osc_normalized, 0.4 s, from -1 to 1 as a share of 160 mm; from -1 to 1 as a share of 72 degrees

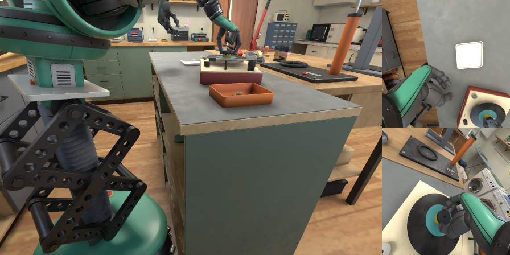R 598 -180 966, 0 1 -100, 54 -84 -1, 33, tips 15 22 124, 24 71 125, 6 70 125, -10 42 56, -22 41 51. L 586 132 1050, 0 -82 -57, 0 -57 82, 14, tips 15 -32 125, 24 -61 125, 6 -61 125, -10 -40 66, -21 -39 60. Base. Camera -157 -677 1057, 65 60 -47, 69 -73 1

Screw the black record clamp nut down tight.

[0.006, -0.001, 0.006, -0.002, -0.009, -0.612, 0.61, 0.000, 0.000, 0.000, 0.000, 0.000, 0.000, 0.000, 0.000, 0.000, 0.000, 0.000, 0.000, 0.000, 0.000, 0.000, 0.000, 0.000, 0.000, 0.000, 0.000, 0.000, 0.71, 0.000, 0.000, 0.000, 0.000, 0.000, 0.000, 0.000, 0.000, 0.000, 0.000, 0.000, 0.000, 0.000, 0.000, 0.000, 0.000, 0.000, 0.000]
